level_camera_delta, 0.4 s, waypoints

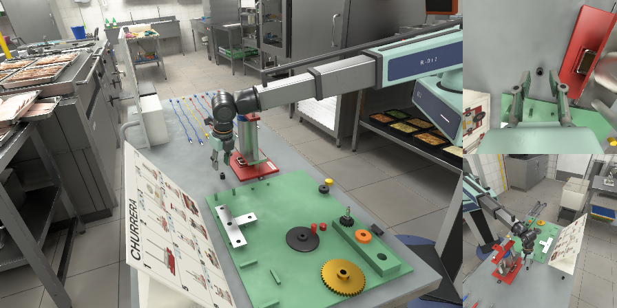R -83 504 841, -15 96 22, 83 0 56, 36. Base. Camera 568, -5 49 87, 100 9 0

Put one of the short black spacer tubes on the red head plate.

R501537498499500499500 B500500500
